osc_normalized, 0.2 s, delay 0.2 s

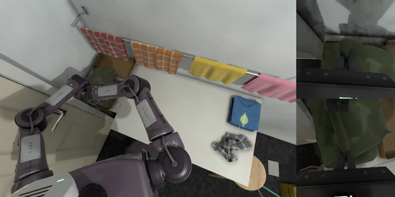R 576 86 99, 43 9 -90, 69 -68 26, 7. L 685 223 98, 43 35 -83, 74 -67 9, 9. Base. Camera 141 -204 988, 33 -1 -94, -28 -96 -9

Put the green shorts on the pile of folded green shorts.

[-0.054, 0.045, -0.078, 0.031, 0.017, 0.008, 0.90, -0.056, 0.043, -0.079, 0.025, 0.018, 0.024, 0.90, 0.000, 0.000, 0.000]
